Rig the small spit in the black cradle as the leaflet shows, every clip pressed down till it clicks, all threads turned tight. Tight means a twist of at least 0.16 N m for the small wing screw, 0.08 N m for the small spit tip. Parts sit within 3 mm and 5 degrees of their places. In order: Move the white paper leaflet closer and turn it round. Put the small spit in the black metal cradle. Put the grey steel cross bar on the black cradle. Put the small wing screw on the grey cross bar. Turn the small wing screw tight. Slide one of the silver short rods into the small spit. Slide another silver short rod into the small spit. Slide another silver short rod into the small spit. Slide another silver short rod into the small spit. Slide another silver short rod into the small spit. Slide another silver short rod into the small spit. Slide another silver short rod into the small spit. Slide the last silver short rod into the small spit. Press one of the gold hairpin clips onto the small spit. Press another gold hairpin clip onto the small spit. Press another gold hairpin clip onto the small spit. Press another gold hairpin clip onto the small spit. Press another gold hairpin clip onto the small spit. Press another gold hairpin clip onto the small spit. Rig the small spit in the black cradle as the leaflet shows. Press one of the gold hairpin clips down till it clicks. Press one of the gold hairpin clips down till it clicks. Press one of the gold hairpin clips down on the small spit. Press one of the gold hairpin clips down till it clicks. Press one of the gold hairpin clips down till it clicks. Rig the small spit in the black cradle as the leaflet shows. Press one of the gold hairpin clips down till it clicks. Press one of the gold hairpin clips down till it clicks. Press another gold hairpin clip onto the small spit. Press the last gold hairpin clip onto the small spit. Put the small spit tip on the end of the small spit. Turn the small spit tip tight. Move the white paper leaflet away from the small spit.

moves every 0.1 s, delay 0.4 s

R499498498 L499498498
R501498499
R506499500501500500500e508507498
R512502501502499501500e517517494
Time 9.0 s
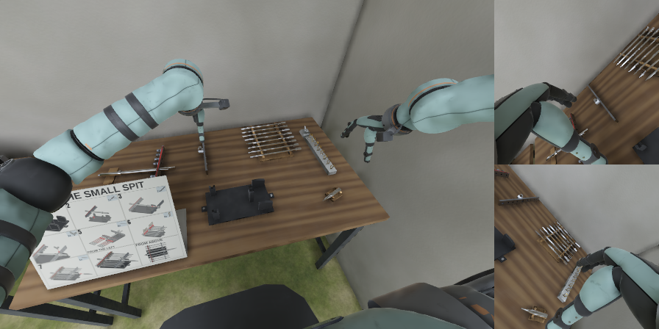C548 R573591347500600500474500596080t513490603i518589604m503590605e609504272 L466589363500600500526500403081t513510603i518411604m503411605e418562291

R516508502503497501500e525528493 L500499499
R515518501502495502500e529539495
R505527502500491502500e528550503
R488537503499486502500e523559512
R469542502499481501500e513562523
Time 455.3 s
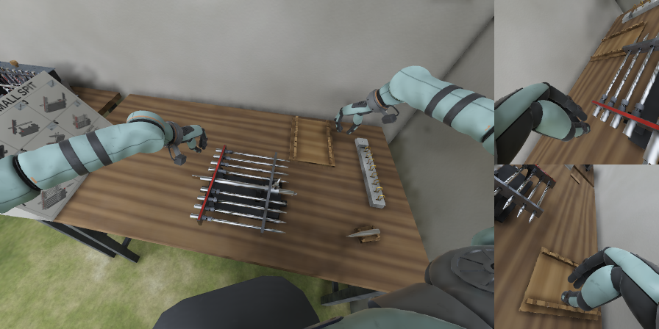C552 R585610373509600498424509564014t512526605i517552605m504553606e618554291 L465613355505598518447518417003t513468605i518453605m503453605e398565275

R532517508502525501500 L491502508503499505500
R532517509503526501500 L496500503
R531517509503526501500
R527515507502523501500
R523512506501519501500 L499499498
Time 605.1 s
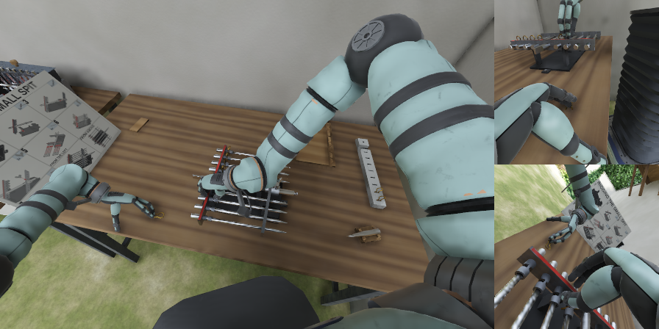C552 R477626320483598513405480523016t513525604i518554605m504553606e549529321 L417649308530576443411501455081t513510603i518411604m504410605e395590258

L504485500506494508500
L506489501511489513500
L508493500514485517500
L510496501516483520500
L511498502518482521500
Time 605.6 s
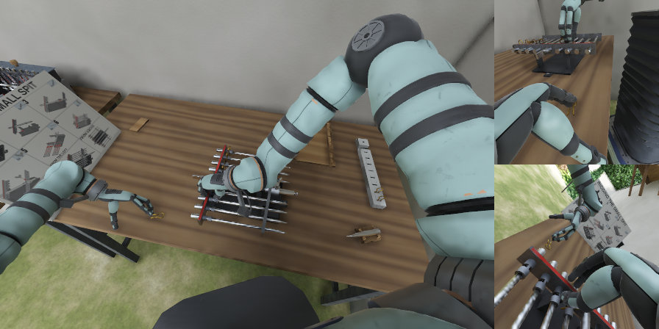C552 R477627320483598513405480523016t513525604i518554605m504553606e549529321 L418644308528579445412499453081t513510603i518411604m504410605e391589254

L512499502519482521500
L513500502519483522500
L513500503518483522500e507516489
L512500503518482521500e516527492
L510500503517483520500
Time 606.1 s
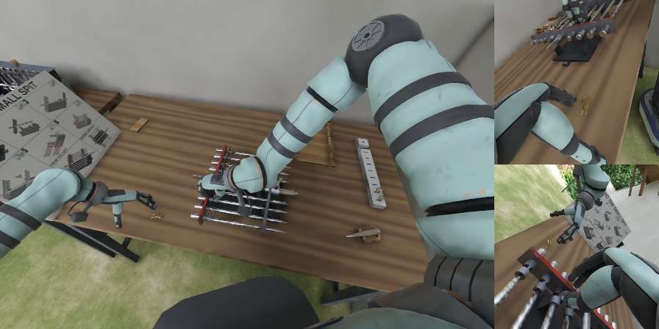C552 R477626320483598513405480523016t513525604i518554605m504553606e549529321 L421642310509596474431487428081t513510603i518411604m504410605e381587237

L508499503515486518500
L506499502511490513500
L503500501506494508500
L502500500503497504500
L501499500501499502500
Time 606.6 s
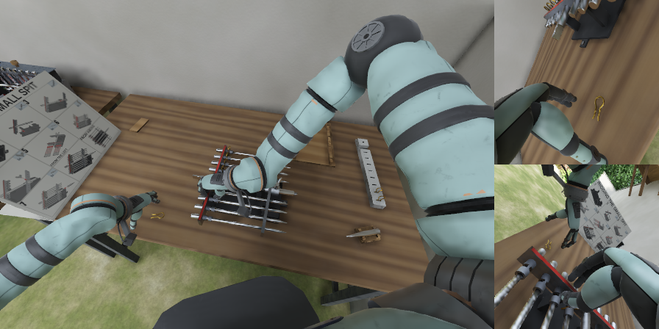C552 R477627321483598513405480523016t513525604i518554605m504553606e549529321 L426643313473596504463494407081t513510603i518411604m504410605e385597231

hold
hold
hold
Li499500500m500506500
Li497500500m500528495
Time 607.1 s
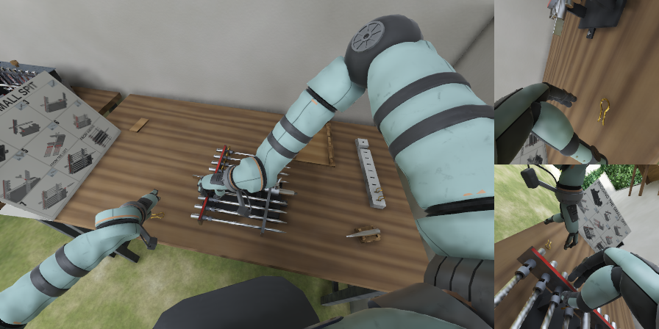C552 R477627321483598513405480523016t513525604i518554605m504553606e548529321 L427643314460591511474501403081t513510603i518411604m504410605e391604230

Li496500500m501547477
Li496500500m501545463
Li498500500m500526466
Li498500500m500509481
hold
Lm501501495
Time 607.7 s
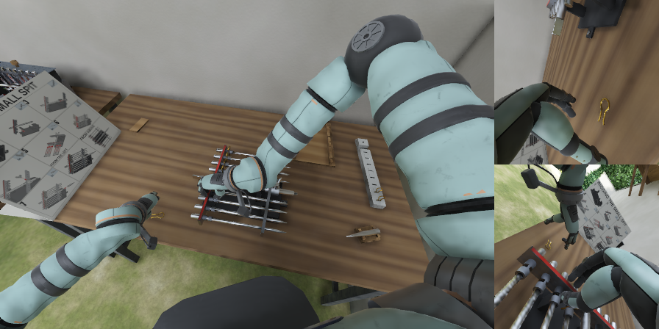C552 R477627321483598513405480523016t513525604i518554605m504553606e548529321 L427643314460591511474500403069t513510603i515411604m505447594e391604230

hold
hold
Lm500500498
hold
hold
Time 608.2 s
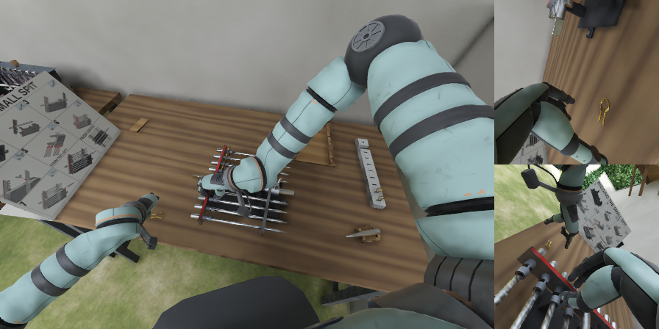C552 R477627321483598513405480523016t513525604i518554605m504553606e548529321 L427643314460591511474500403060t513510603i513411604m505463565e391604230

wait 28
L502499499500498500500t500495501i500502500
L503500500500495500500t500490499i500507501
L505501500500493500500t500486494i500511496
L507502500500491501500t500485488i500514489
L507502500500490501500t500489488i500512487
L507501500500489500500t500489492i500510490
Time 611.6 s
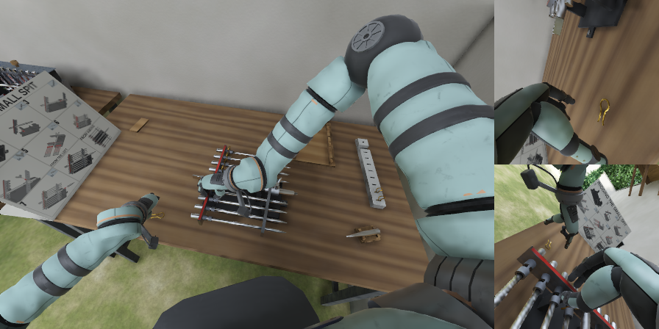C552 R477627321483598513405480523016t513525604i518554605m504553606e549529321 L428643314460591510476500403057t513508603i513413604m505463562e392604230

L507501501500489500500t501491496i501509496
L507502501500490501500t500496500i500503501m500500499
L506503500500493501500t500504500i500502500m500500501
L504504499500495500500t500500499i500503499m500500501
L502504499500497500500t501497499i501505498m500500501
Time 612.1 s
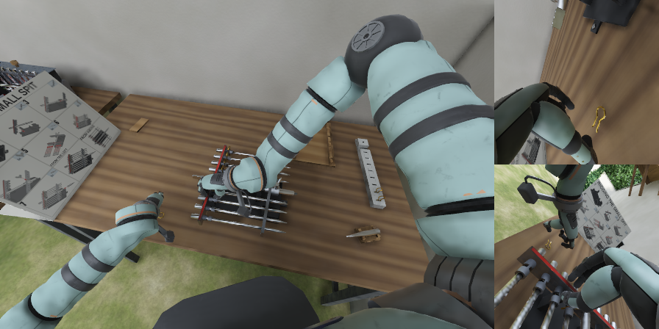C552 R477627321483598513405480523016t513525604i518554605m504553606e548529321 L431645315458591502495500400028t513488591i513432592m505463562e400611232

L501505499t501487497i502512496m500500498
L500504499t500497500i500501500m500500499
L500502500t500495499i500504499m500500499
Lt500504501i499494502m500500501
Lt500503500
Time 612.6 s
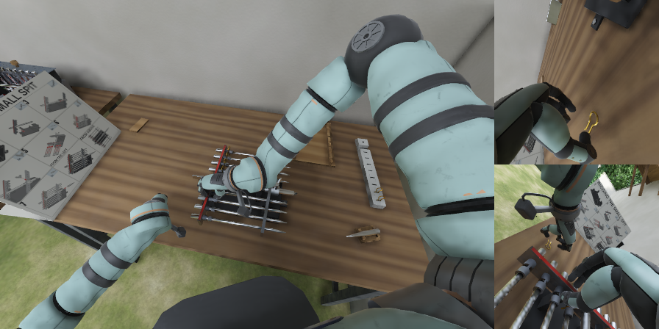C552 R477627321483598513405480523016t513525604i518554605m504553606e548529321 L433648315458590497505500400021t513485591i514439591m505463563e408615234

L501498499
hold
hold
L500499499498500500500
L500499499496500500500e500498506
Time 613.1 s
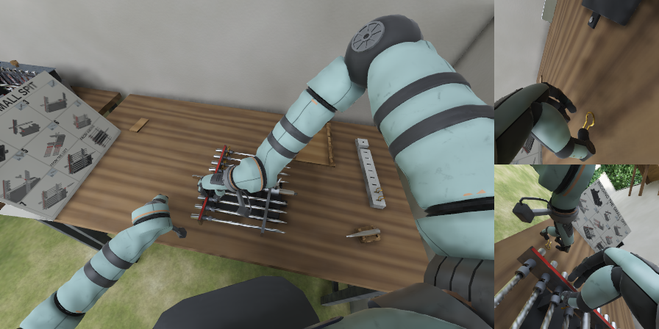C552 R477627321483598513405480523016t513525604i518554605m504553606e548529321 L433649315457590497505500400018t514482590i514439591m505464562e408615234

L501498500494500499500
L501498501492500499500
L501498500491500500500
L501498500491500500500
L500498500491500500500
L500498500491500500500
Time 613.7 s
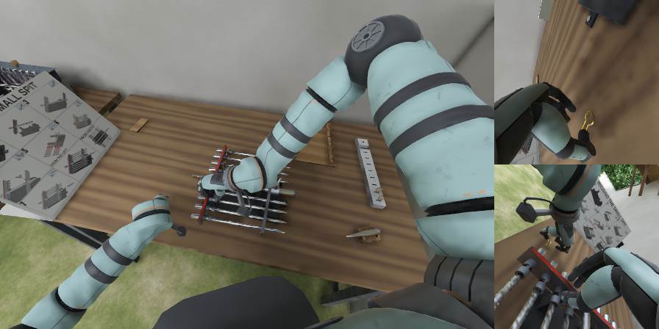C552 R477627321483598513405480523016t513525604i518554605m504553606e548529321 L433649315458590492505494400020t513483590i514438591m505464562e408615236

L501498500491500499500
L501499500491500499500
L501499500491500500500
L500498500491499500500
L500498500491499499500
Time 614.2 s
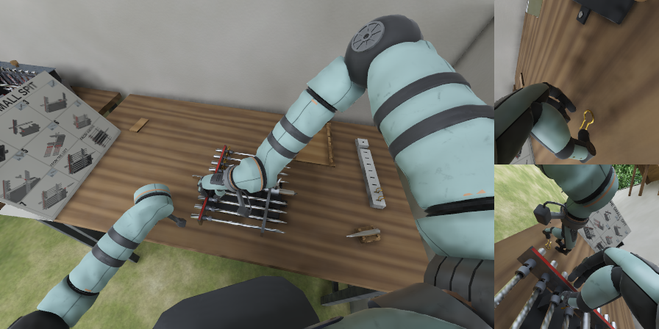C552 R477627320483598513405480523016t513525604i518554605m504553606e548529321 L433649315459588476505476403020t513483590i514438591m505464562e413615241

L501499500491500499500
L501499500491500500500
L500498500491500500500
L500498500491500500500
L501499500491500500500e506495512
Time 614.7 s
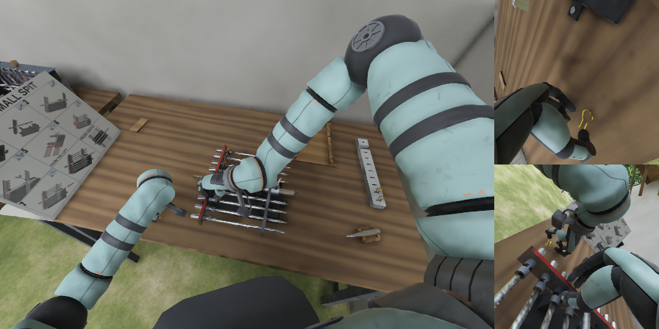C552 R477627320483598513405480523016t513525604i518554605m504553606e548529321 L433649315460583461505459409020t513483590i514438591m505464562e418615246

L501499500491500500500e501492514
L500499500491500499500e499491514
L500498500492500499500
L500499499491500500500e501492513
L500500498491500500500e498489514
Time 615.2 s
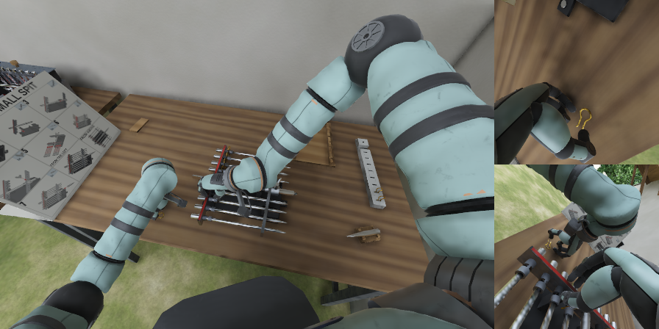C552 R477627320483598513405480523016t513525604i518554605m504553606e548529321 L433649315461575446505444418020t513483590i514438591m505464562e423613252

L500501498490500499500e497488514
L499502498490500499500e498488514
L499503498490500499500
L499503497490500499500e502490513
L500503495489500500500i499496502e500487514
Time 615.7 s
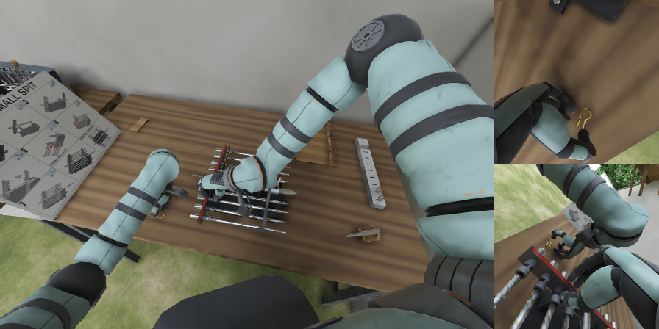C552 R477627320483598513405480523016t513525604i518554605m504553606e548529321 L433648315461565435504431428019t513483590i514439591m505464562e424609259

L500504495489500500500i499494502e501486515
L499505495488500499500i499493503e503486514
L499506494488500499500i499493502e505487514
L499507494487500500500i499492502e508487514
L499508493486500500500e512487515
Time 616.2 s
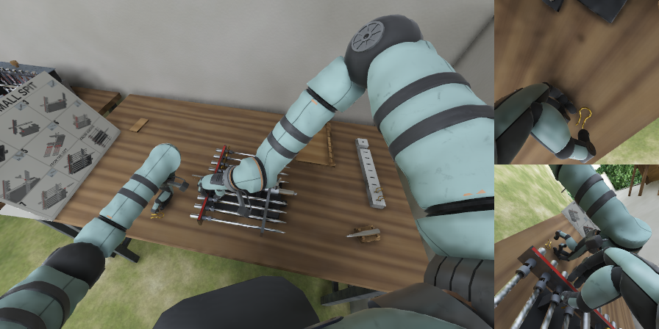C552 R477627320483598513405480523016t513525604i518554605m504553606e548529321 L433647316462554425503420440018t513483590i514442590m505464562e423602267

L499499500500500500500t500499501i499494501e501500501
Li500494500
hold
Li500496500
hold
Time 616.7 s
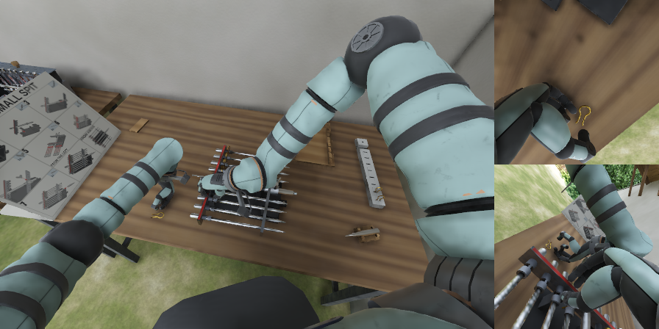C551 R476627321483598513405480523016t513525604i518554605m504553606e548529322 L433646317463544418502412452019t513483590i514440593m505464562e423594275

R500499499 Li500497500
L500500497
L500499498t500499499i500498500
L500498498
L500497498t500501500i500497500
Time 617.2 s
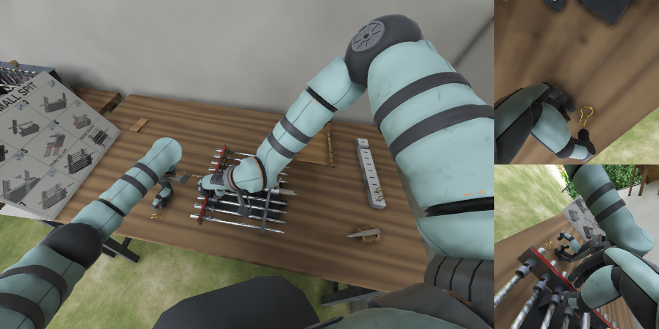C552 R477627320483598513405480523016t513525604i518554605m504553606e548529321 L433646317463547420502414449019t513482591i514438592m505464562e423595273

L500496498t500501500
L500494498e496495502
L499492498503500500500i500502500e490494500
L498491497507500500500e484497496
L496494495511500501500i500503500e478500490
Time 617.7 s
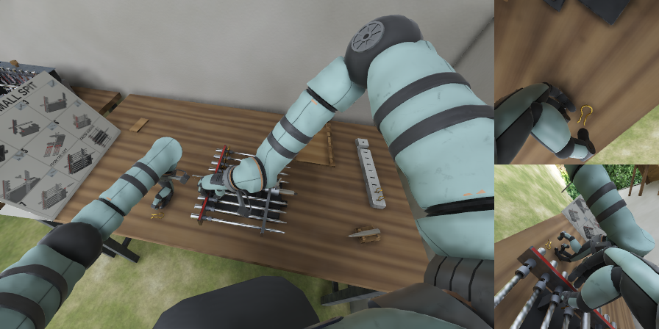C552 R477627320483598513405480523016t513525604i518554605m504553606e548529321 L433645317463546419503414449019t513482590i514437592m505464562e423595273

L494497495515499501500e475503486
L494498495517499501500e476506482
L494499494518499501500
L494499494518500501500
L495499495517500501500
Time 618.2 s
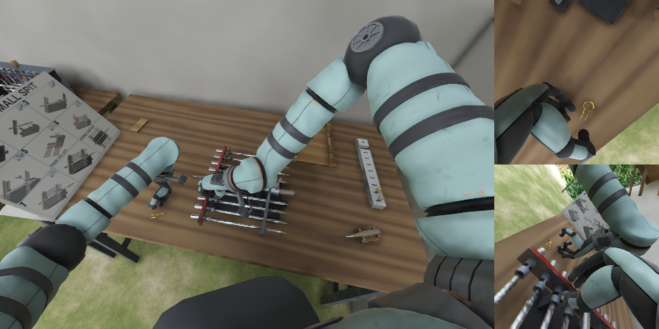C552 R477627320483598513405480523016t513525604i518554605m504553606e548529321 L432643316462554425503419441020t513483591i514437592m505464562e415594270

L496500495517499502500
L497501495518499502500e492512476
L499502495518500501500e494512476
L501502496517500501500
L502502496517500502500
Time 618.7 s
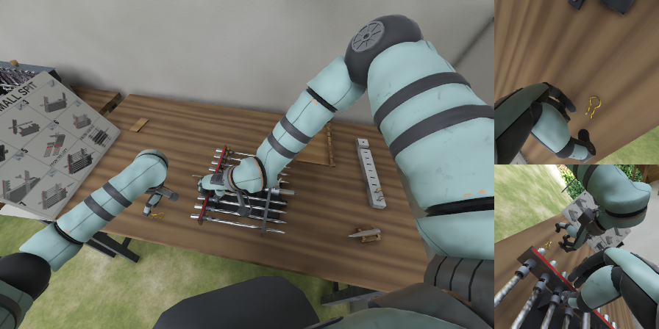C552 R477627320483598513405480523016t513525604i518554605m504553606e548529321 L429643314461575447505444417019t513483591i514438592m505464562e404598259

L502503496518500502500
L503503497517500501500
L505503498514500501500
L508503500511500501500
L510502502508500501500
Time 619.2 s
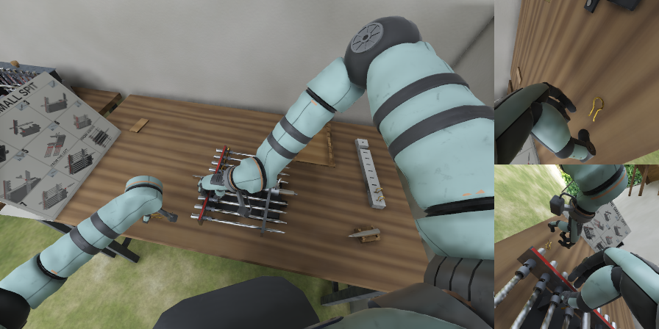C551 R477627321483598513405480523016t513525604i518554605m504553606e548529321 L428646314459588475507475403019t513483591i514438592m505464562e399603246

L509501502505500500500
L506501501503500500500
L503500500
hold
hold
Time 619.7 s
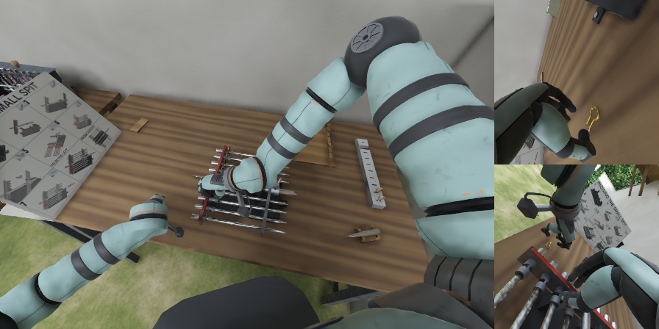C551 R477627321483598513405480523016t513525604i518554605m504553606e548529321 L432648314457590497507500400019t513483591i514438592m505464562e398606241

hold
L501500500501500500500
L501502500
L501503500
L501505500501499500500
L501505500
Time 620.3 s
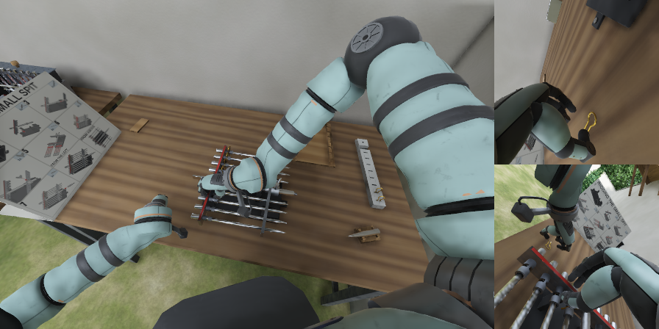C551 R477627321483598513405480523016t513525604i518554605m504553606e548529321 L433649315458591499507503400019t513483591i514438592m505464562e399607240

L501504500
L501504499
L500503499
L500502499
L500501499
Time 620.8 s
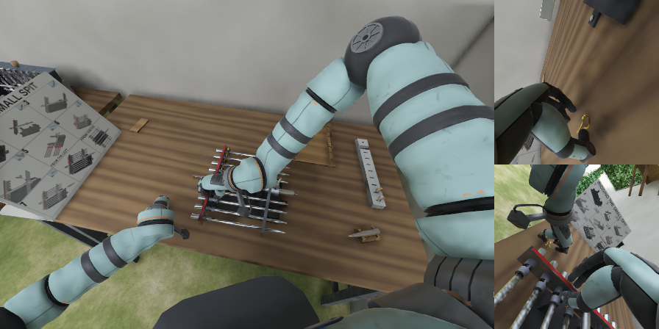C551 R477627321483598513405480523016t513525604i518554605m504553606e548529321 L433652315458591500508504400019t513483591i514438592m505464562e400607240

hold
Lt501498500i501503500
Lt501496500i501505500
L501499500i501505500
Li500505500
Lt501498500i500505500
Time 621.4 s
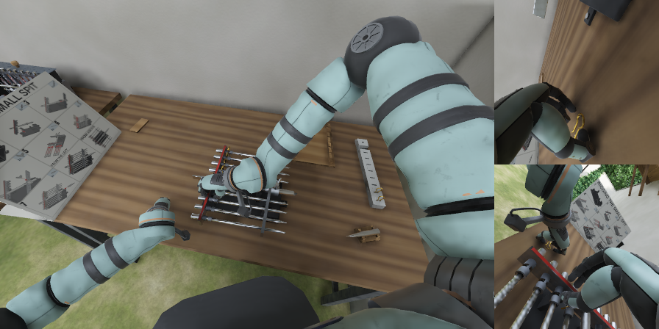C551 R477627321483598513405480523016t513525604i518554605m504553606e548529321 L433654315458591500508504400019t513482590i514438592m505464562e400608240

Lt501498500i501505500
Lt501497500i501505500
Lt501497500i501505500
Lt500497500i500505500
Lt500501500i500501500
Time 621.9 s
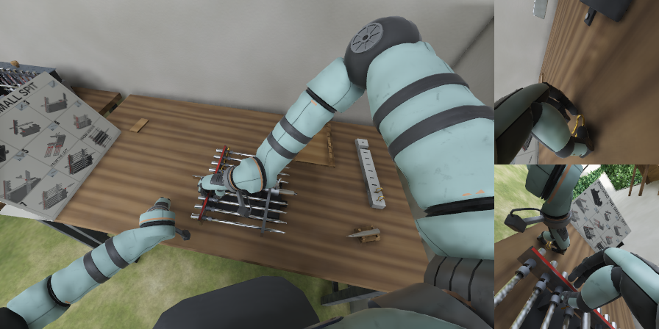C551 R477627321483598513405480523016t513525604i518554605m504553606e548529321 L433653316458591500508504400011t514478590i514445592m505464562e400608240

L500500499t500498499i500503498m500500499
Lt501497499i501504498m500500497
Lt501496499
L500498499i501505498m500500497
L500497499t500497499m500500497
L500494499e497497503
L500491499t499498499i500503499m500500497
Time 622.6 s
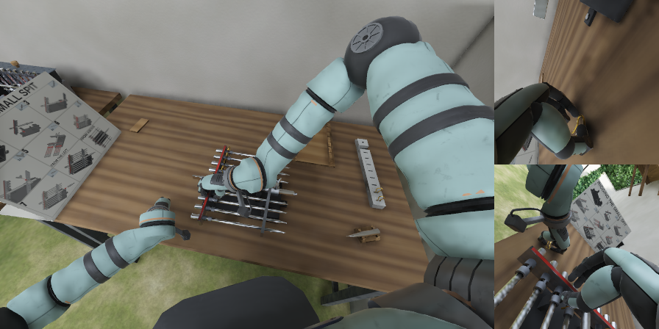C551 R477627321483598513405480523016t513525604i518554605m504553606e548529321 L433653316458591500508504400008t514476590i515448592m505463561e400608240

L500490499t500498499
L500490499m500500499
L501490499m500500501
L501490499
L501491500
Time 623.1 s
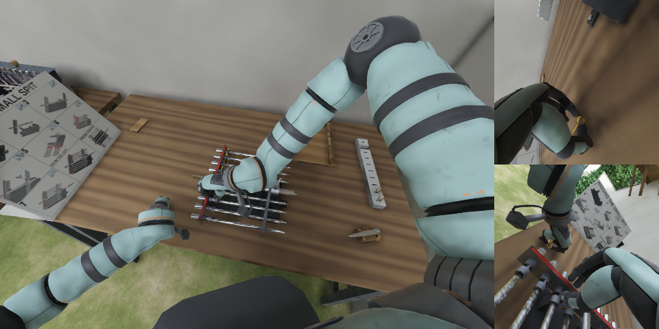C552 R477627321483598513405480523016t513525604i518554605m504553606e548529321 L433651315458591500508504400007t514476591i515449592m505463557e399607241

L500493500
hold
hold
hold
Re507508502
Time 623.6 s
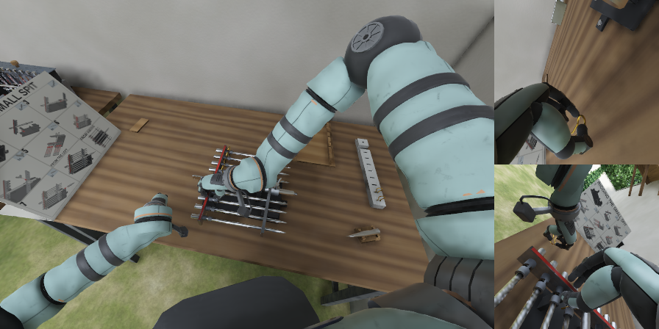C552 R477627321483598513405480523016t513525604i518554605m504553606e548529321 L433647315458591500508504400007t514476591i515449592m505463557e399607241

Re523519505
Re533527506
Re531533503
Re530535501
R500498499e528537498
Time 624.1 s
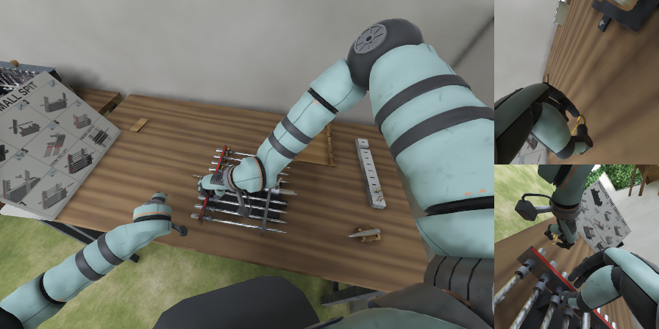C552 R477627321483598513405480523016t513525604i518554605m504553606e550530321 L433646315458591500508504400007t514476591i515449592m505463557e399606241

Re526539496
Re525540493
Re523544490
Re520547486
Re517550482
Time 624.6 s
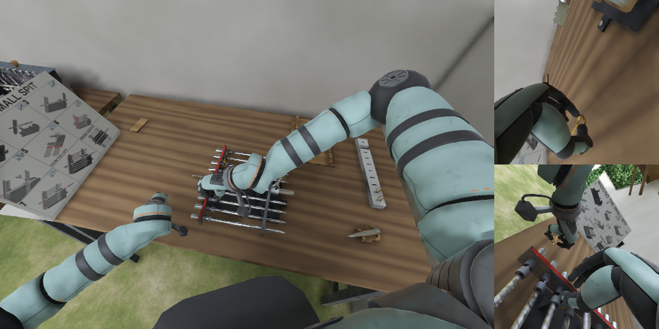C552 R476627320483598513405481524016t513525604i518554605m504553606e566547323 L433646315458591500508504400007t514476591i515449592m505463557e399607241

Re513553477
Re508548477
hold
R500499499
hold
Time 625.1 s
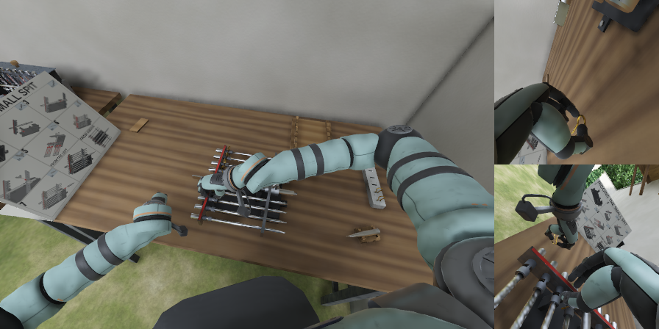C552 R477627320483598512405481523016t513525604i518554605m504553606e578572316 L433646315458591500508504400007t514476591i515449592m505463557e399607241

hold
R500496499 L499497499
R500493499 L498495498
R502491499501502501500 L496493498
R503489500502504501500 L494489498501501499500
R505490500503507501500t500504499i500498499m500498499 L495484498501501498500
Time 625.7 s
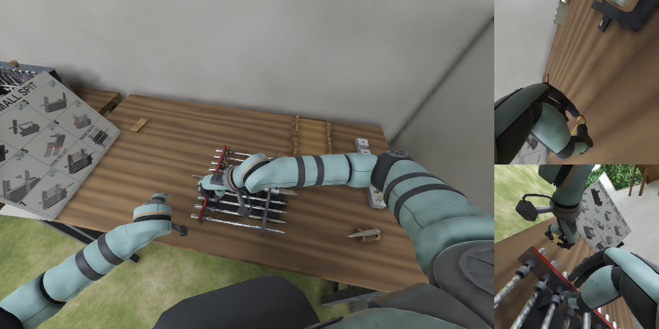C552 R477627320483598513405480523016t513525604i518554605m504553606e580584310 L433646315458591500508504400007t514476591i515449592m505463557e399607241

R507492500504510502500t500501500i500499500m499500500 L498479498502501496500e491492499
R509496500506513502500t500503500i500498500m500499500 L503474499503502494500e491492500
R510498500507515503500t500505499i499496499m500498499 L506471499503502493500e493493501
R511499501507516503500t500499500i500501500m500501500 L508469499503502492500
R511499501507516503500m500501500 L509469499504503492500
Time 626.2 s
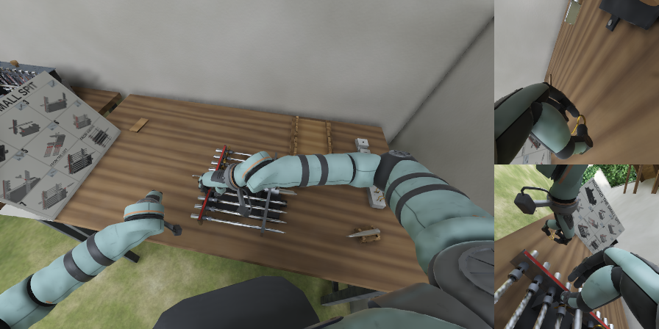C552 R478623321483597517407478529015t513525604i518553605m504553605e581584310 L431641315459591501507505400007t514476591i515449592m505463557e396605239

R511500501508516503500i500503501 L509472500504503491500
R510500501508516503500t500498501 L509476500503503490500
R510500501507516502500 L511482500503504489500
R511499501507516502500 L513488501504504487500
R511499501507516503500 L513494501503505485500
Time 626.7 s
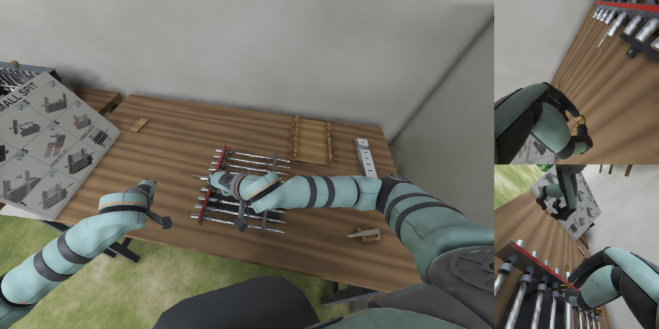C551 R483622323484593532419469550012t513527604i518552605m504553605e583596301 L434626315472596509504511401007t514476591i515449592m505463557e392601240

R510500501507516503500 L514498500503505484500
R510500501508516503500 L514499500503505484500
R510499501508516503500 L514499501503505484500
R510500502507515502500 L515499501503505484500e498502490
R510500502507515502500 L515500501503505484500e499502491
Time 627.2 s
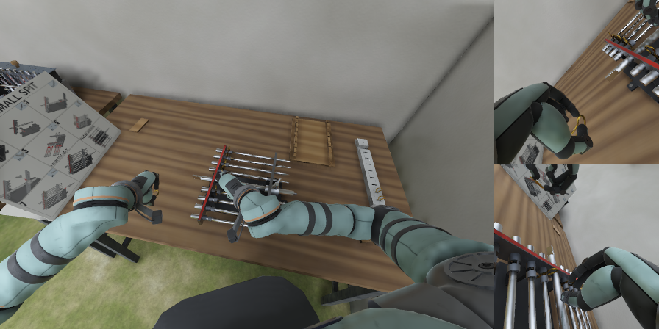C551 R490622324491587548440457567015t513525605i518553605m504553605e581608289 L441618316496599516499516401007t514476591i515449592m505463557e390600238

R510499501506514503500 L514499501502505484500
R508499501505512502500 L514500501501505484500
R506499500504509501500 L515500502500504484500
R504499500503505501500 L515499502499504484500
Re499500502 L515499501499505484500
